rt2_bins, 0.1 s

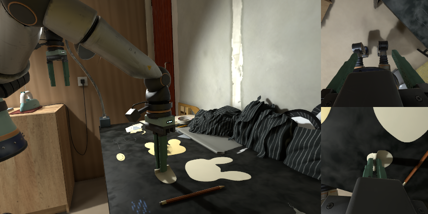R 203 -610 28, 0 0 -100, -45 -89 0, 6. L 342 -65 255, 0 0 -100, 0 -100 0, 80. Camera -241 -841 266, 88 45 -16, 44 -89 -5

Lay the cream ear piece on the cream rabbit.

0 129 127 136 128 128 127 232 128 128 128 128 128 128 0
